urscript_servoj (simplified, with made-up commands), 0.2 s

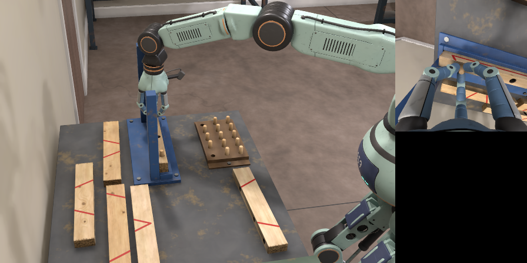R joints 19 68 34 0 66 -103, 656 -244 75, 4 -7 -100, 10 99 -7, 8, tips 0 -11 146, 11 7 146, -10 6 146. Torso joints 270. Base. Camera 548 1065 876, -2 -83 -56, -100 2 1
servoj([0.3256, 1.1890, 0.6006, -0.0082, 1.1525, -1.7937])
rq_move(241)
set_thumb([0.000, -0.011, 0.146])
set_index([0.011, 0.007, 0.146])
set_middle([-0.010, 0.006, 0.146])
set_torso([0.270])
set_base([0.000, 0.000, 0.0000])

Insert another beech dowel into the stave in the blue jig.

servoj([0.3255, 1.1903, 0.5992, -0.0087, 1.1522, -1.7933])
rq_move(244)
set_index([0.011, 0.007, 0.145])
